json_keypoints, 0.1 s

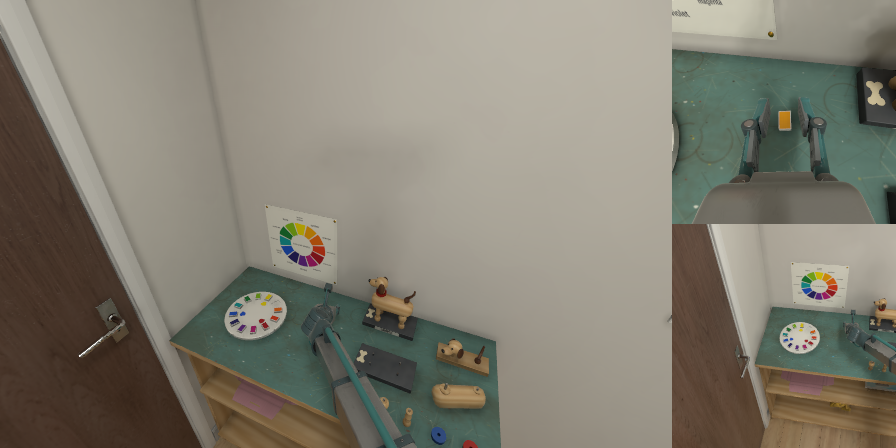R 761 534 60, 82 15 -56, 17 -98 0, 36. Base. Camera 38 205 894, 79 34 -51, 39 -92 0
{"arm": {"points": [663.1, 516.8, 126.6, 756.3, 562.0, 59.8, 766.0, 506.6, 59.6]}, "base": [0.0, 0.0, 0.000]}

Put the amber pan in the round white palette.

{"arm": {"points": [662.6, 516.5, 121.9, 755.7, 561.6, 55.0, 765.5, 506.2, 54.8]}, "base": [-0.1, 0.0, 0.000]}
